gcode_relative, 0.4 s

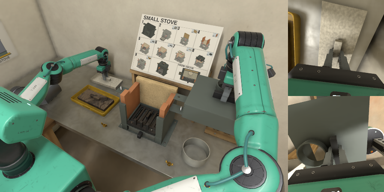R 614 -418 1130, -1 0 -100, -100 -8 1, 16. L 808 402 781, -1 1 -100, 99 11 -1, 18. Camera 38 -425 1581, 63 40 -67, 53 -85 -1

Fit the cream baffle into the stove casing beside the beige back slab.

T1 G91 G1 X-0.3 Y0.0 Z0.2 A0.0 B0.0 C0.0 S0.0
T2 G91 G1 X-17.5 Y-12.8 Z78.4 A0.0 B0.0 C0.0 S0.3
